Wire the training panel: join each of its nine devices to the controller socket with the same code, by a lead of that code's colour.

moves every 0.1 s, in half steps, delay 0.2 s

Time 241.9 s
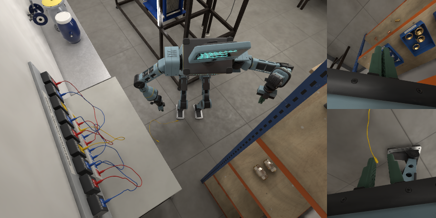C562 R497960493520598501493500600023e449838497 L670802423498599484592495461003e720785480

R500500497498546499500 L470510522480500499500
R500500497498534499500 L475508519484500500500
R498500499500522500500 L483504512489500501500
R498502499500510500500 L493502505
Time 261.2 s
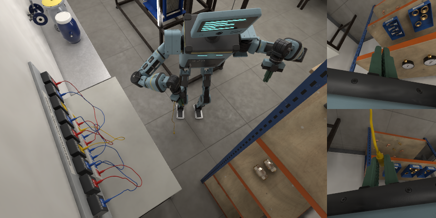C562 R533802422533592477556501583011e455791467 L656747429490591461597501477003e716742479

R529378508496504492500e510408436
R533380510495504493500e520410439
R534382512497506495500e521404445
R533394513497504495500e517400460
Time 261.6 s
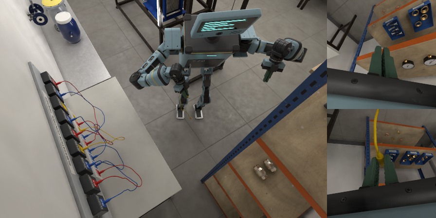C562 R539776423537589473559500581011e457774452 L656747429490591461597501477003e716742479

R528412512497504495500e509408476
R520436511e504428488
R512458507500502497500e505454494
R506480502500500497500
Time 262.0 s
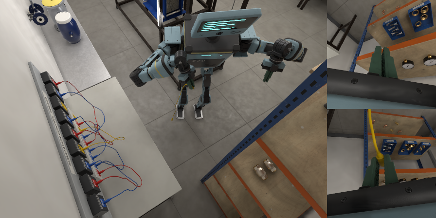C562 R545757425538587470562501579011e461754443 L656747429490591461597501477003e716742479

hold
hold
R500500500
L500500500
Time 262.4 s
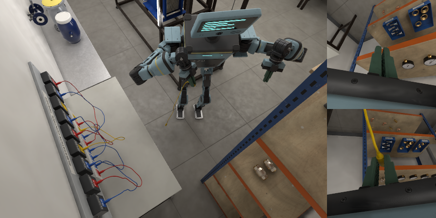C562 R547752426539587469562500578011e461748442 L656747429490591461597501477003e716742479

B501499498
B504497492
R498500499 B508494484
B513491474
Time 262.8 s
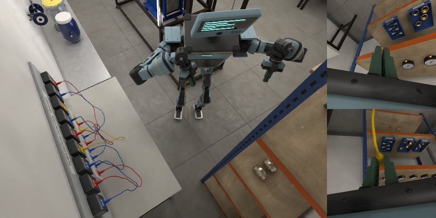C562 R546752426539587469562500578011e461748443 L655747428490591461597501476003e716742479

B518487465
B523484456
B526480448
B529477441
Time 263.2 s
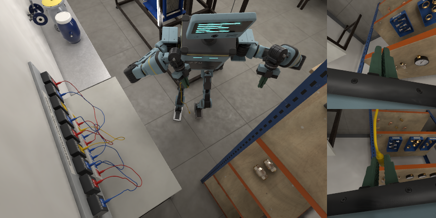C562 R534751423536587466569500573011e452748446 L643747416486591462595501468003e709742464

B532475435
B535473429
B537471425
B538470421
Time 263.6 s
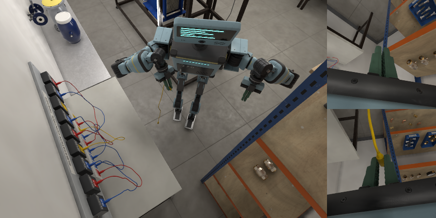C562 R506751419529587460581500559011e431748456 L611747393480591465587501451003e687742430

B539469419
B540468418
B540468418
B540468418
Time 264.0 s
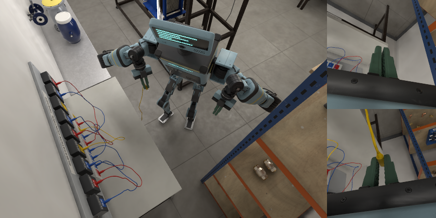C562 R474752421521587454591500541011e405748476 L572747374473591470576501434003e649742390

B539469420
B537470423
B535472428
B533474432
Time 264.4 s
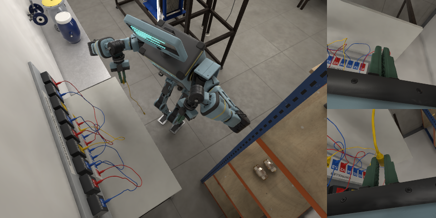C562 R438752432509587451598500518011e384748502 L521747362467592478557501418003e600742360

B530477439
B527480445
B524483453
B520486461
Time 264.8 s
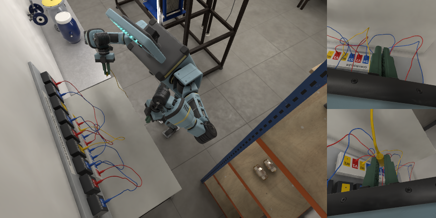C562 R407752450498587450600500495011e372748527 L473747363463592485538501407003e554742344

B515489470
B510492479
B506496488
hold
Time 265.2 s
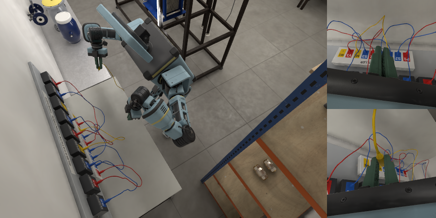C562 R395752460493587450599500485011e368748543 L452747367461592489528501404003e526742339

hold
hold
hold
hold
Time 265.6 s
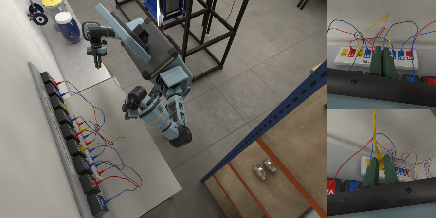C562 R394752463492587451599500483011e367748546 L448747368461591490526501403003e521742339

hold
hold
hold
hold
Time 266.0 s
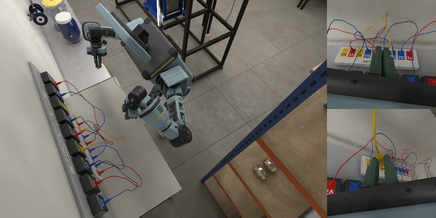C562 R394752463492587451599500483011e367748546 L448747368461591490526501403003e521742339

hold
hold
hold
hold
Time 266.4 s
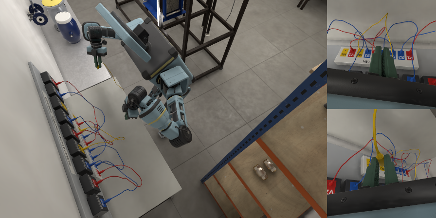C562 R394752463492587451599500483011e367748546 L448747368461591490526501403003e521742339

hold
hold
hold
hold
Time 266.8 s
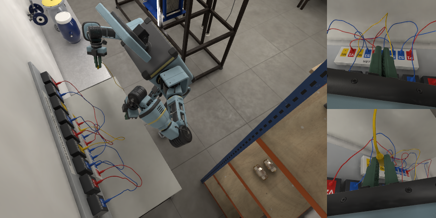C562 R394752463492587451599500483011e367748546 L448747368461591490526501403003e521742339

hold
hold
hold
hold
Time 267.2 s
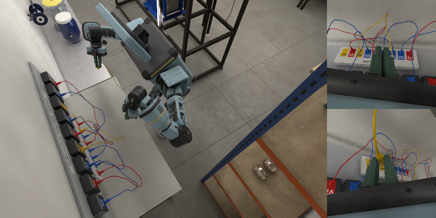C562 R394752463492587451599500483011e367748546 L448747368461591490526501403003e521742339

hold
hold
hold
hold
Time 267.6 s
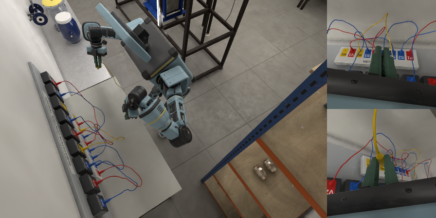C562 R394752463492587451599500483011e367748546 L448747368461591490526501403003e521742339

hold
hold
hold
R496484482497500500500
R492466458496498502500
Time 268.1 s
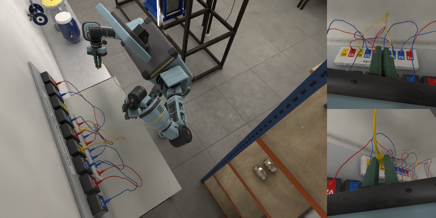C562 R394752463492587451599500483011e367748546 L448747368461591490526501403003e521742339

R486444430493498502500
R482424409489498501500
R481408398486498502500
R480400397485498503500
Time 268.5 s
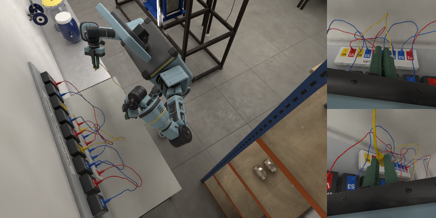C562 R392745454492585448599500484011e366744537 L448747368461591490526501403003e521742339

R482400409485498503500
R486404425485498503500
R488410444488498503500
R491420463488498503500
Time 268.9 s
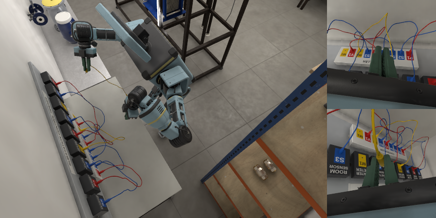C562 R388725434492580441599500486011e368733519 L448747368461591490526501403003e521742339

R495430478489498501500
R497438488490498503500
R499446494492498501500
R500452497493498499500
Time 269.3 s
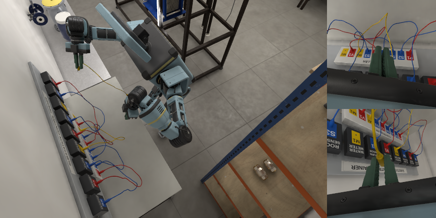C562 R386708424492575434599500488011e372723511 L448747368461591490526501403003e521742339

R498458499494500501500
R500460500494500501500
R501462498494500501500e510476500
R501464498494498501500e509480502
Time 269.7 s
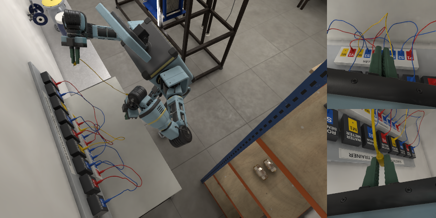C562 R386697424492571430599500489011e374718509 L448747368461591490526501403003e521742339

R500468500496498502500e510480497
R498470499496500502500e509482502
R498470499494500501500e508484499
R500472500
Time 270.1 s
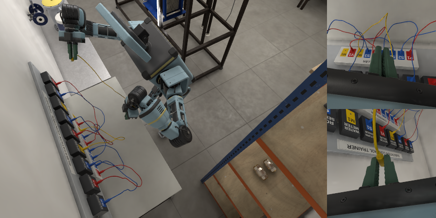C562 R386689423493569428599500490011e377713509 L448747368461591490526501403003e521742339

R500476500497500500500
R500476500497500500500
R500480500497500500500
R500482500497498500500
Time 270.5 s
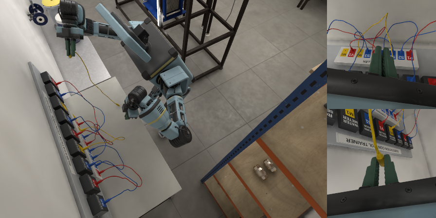C562 R386684423492567426599500490011e378710508 L448747368461591490526501403003e521742339

R500486500
R500488500497500500500
R500490500
R500492500
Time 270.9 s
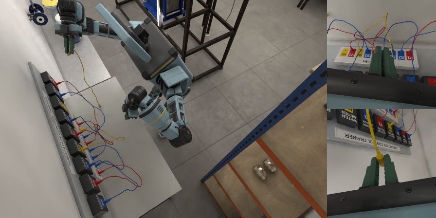C562 R386680423493565424600500491011e380708508 L448747368461591490526501403003e521742339

R500494500
hold
hold
hold
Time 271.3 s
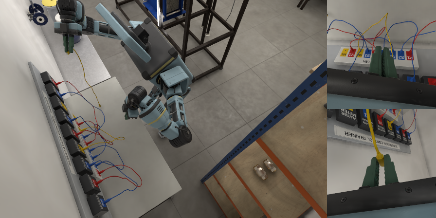C562 R386678423493564424600500490011e380707508 L448747368461591490526501403003e521742339

hold
hold
hold
hold
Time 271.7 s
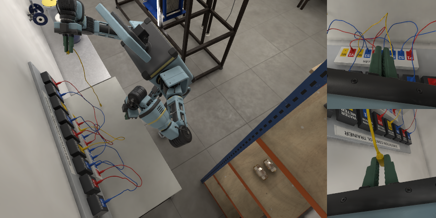C562 R386678423493564424600500490011e380707508 L448747368461591490526501403003e521742339

hold
hold
hold
hold
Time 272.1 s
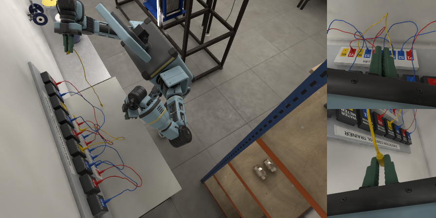C562 R386678423493564424600500490011e380707508 L448747368461591490526501403003e521742339

hold
hold
hold
hold
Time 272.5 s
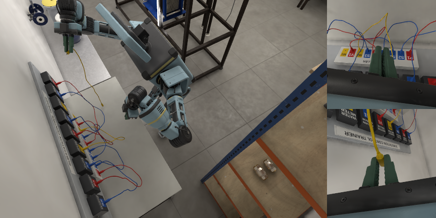C562 R386678423493564424600500490011e380707508 L448747368461591490526501403003e521742339

hold
hold
hold
hold
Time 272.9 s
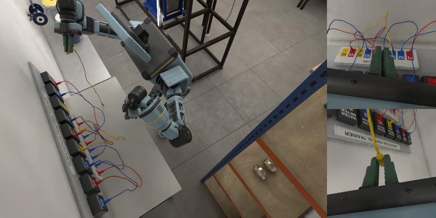C562 R386678423493564424600500490011e380707508 L448747368461591490526501403003e521742339

hold
hold
hold
hold
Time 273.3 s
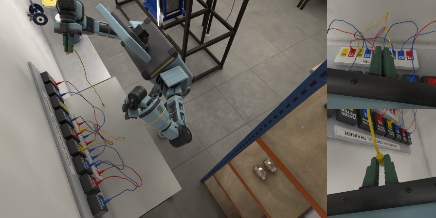C562 R386678423493564424600500490011e380707508 L448747368461591490526501403003e521742339

hold
hold
hold
hold
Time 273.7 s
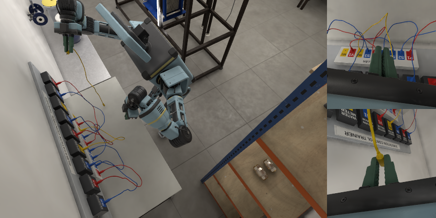C562 R386678423493564424600500490011e380707508 L448747368461591490526501403003e521742339

hold
hold
R491502511
R481504523
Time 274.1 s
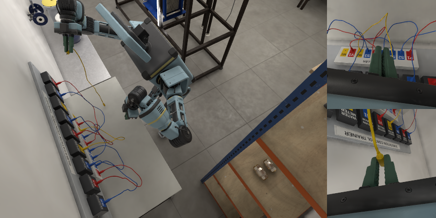C562 R386678423493564424600500490011e380707508 L448747368461591490526501403003e521742339

R466508539
R460512550503500500500
R455514556
R454516555503500500500
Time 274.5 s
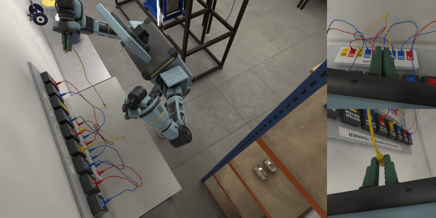C562 R382679428492564424600500490011e378709511 L448747368461591490526501403003e521742339

R452520554503500500500
R455520554503502500500
R456524552504504498500e485522544
R456528552506504499500e487522546
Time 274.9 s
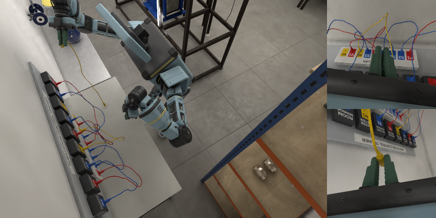C562 R374682438493565425600500490011e374713519 L448747368461591490526501403003e521742339

R457538548506504499500e487526548
R461550543506506499500e490524558
R463574540508514499500e489538563
R470596535512520497500e488550554
